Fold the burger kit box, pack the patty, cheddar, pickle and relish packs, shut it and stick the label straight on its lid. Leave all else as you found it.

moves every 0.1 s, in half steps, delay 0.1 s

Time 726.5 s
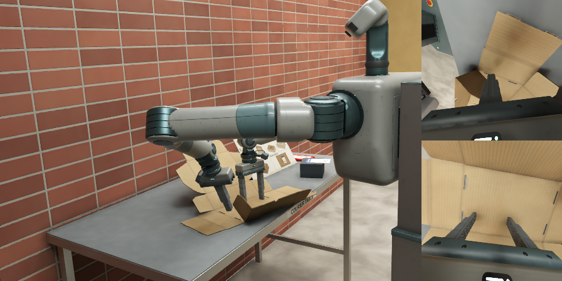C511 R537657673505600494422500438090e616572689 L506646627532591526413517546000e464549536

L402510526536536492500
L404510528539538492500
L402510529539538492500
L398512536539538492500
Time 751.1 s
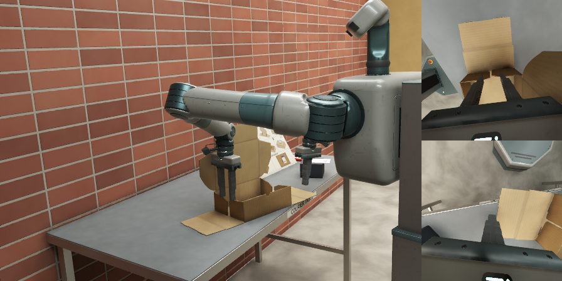C511 R601652708490599497420490441000e689564698 L509639640499600501439499579049e477534570

R534504520505498482500e488488505
hold
hold
hold
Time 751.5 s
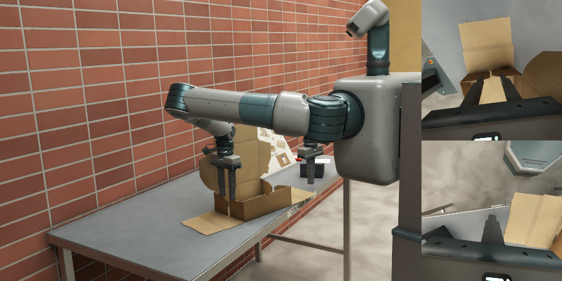C511 R607652712500600500420500440000e687562699 L509639640499600501439499579049e477534570

hold
R500502500500500500540
R500502500500500500540
R500502500500500500540
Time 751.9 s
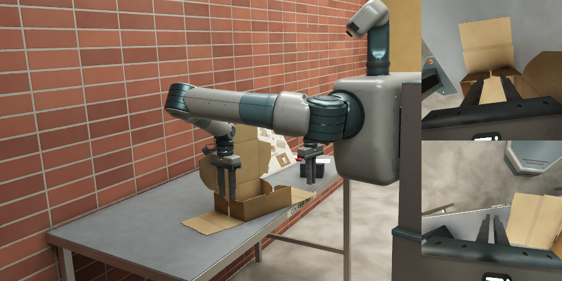C511 R607652712500600500420500440027e687562699 L509639640499600501439499579049e477534570

R499504501500500500528
hold
hold
R497508500
R496518498
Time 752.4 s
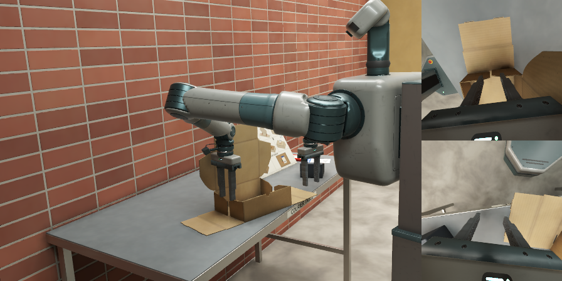C511 R607653712500600500420500440068e687562699 L509639640499600501439499579049e477534570

R494528497
R494534497
R493532495
R490522492
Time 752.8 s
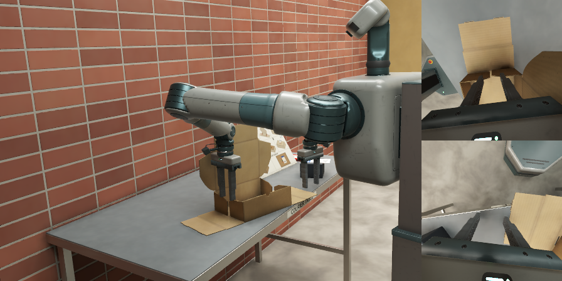C511 R607655712500600500420500440068e687563699 L509639640499600501439499579049e477534570

R486512491
R483506491
R483500491
R489494494
